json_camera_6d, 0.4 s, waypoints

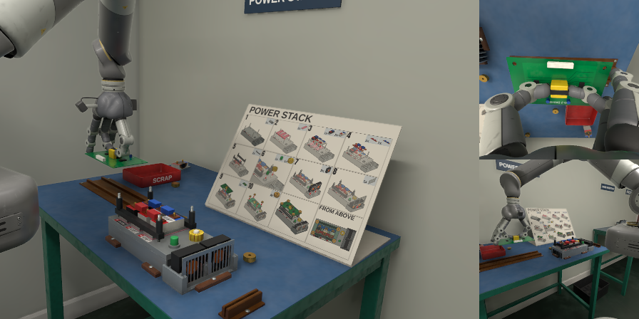R -349 -16 1075, -6 97 25, -68 -22 69, 27, tips 0 -26 157, 30 100 174, 0 24 159, -30 103 173. Base. Camera 391, 6 -97 -24
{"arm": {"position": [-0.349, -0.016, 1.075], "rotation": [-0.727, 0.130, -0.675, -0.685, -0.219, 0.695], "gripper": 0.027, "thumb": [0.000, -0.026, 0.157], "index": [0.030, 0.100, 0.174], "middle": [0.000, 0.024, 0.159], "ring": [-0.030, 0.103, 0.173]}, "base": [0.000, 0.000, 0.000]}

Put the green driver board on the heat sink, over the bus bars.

{"arm": {"position": [-0.285, 0.001, 0.973], "rotation": [-0.726, 0.120, -0.678, -0.686, -0.210, 0.697], "gripper": 0.013, "thumb": [0.000, -0.015, 0.153], "index": [0.030, 0.096, 0.176], "middle": [0.000, 0.007, 0.151], "ring": [-0.030, 0.096, 0.176]}, "base": [0.000, 0.000, 0.000]}
